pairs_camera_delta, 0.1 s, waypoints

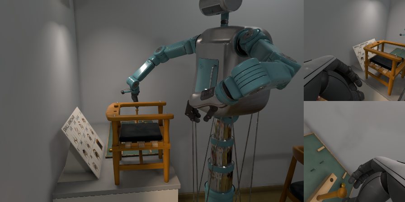R -110 39 1840, 22 95 23, -8 -21 97, 31, tips 15 24 125, 24 70 126, 6 70 126. L 150 49 746, 12 64 75, 96 11 -25, 8, tips 15 -35 124, 24 -58 125, 6 -59 125. Base. Camera 1387, -1 -98 -22

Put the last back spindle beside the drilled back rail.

R: position x=-1 y=+13 z=+4 rotation rx=+0.1 ry=-0.1 rz=+0.1 grip=-1 thumb thumb_x=-1 thumb_y=+1 thumb_z=+0 index index_x=+0 index_y=+0 index_z=+0 middle middle_x=+0 middle_y=+0 middle_z=+0 | L: position x=+0 y=+0 z=+0 rotation rx=-0.1 ry=-0.3 rz=-0.3 grip=+1 thumb thumb_x=+0 thumb_y=+0 thumb_z=-1 index index_x=+0 index_y=+0 index_z=+0 middle middle_x=+0 middle_y=+0 middle_z=-1 | base forward=+0 left=+0 turn_left=+0.0
